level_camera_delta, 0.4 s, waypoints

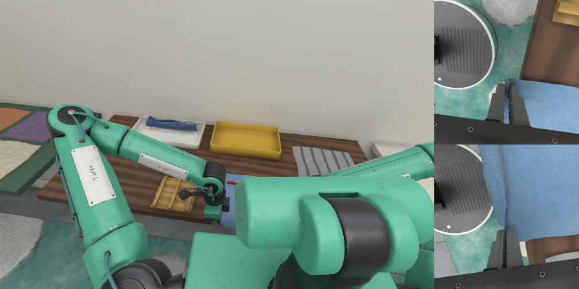R 263 664 390, -8 100 1, 15 0 99, 2. L 22 665 429, 8 100 -2, 15 1 99, 7. Base. Camera 698, 2 62 78, 100 -4 0

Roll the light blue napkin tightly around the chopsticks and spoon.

R497499478500500500501 L496499477500500500501 B500500500
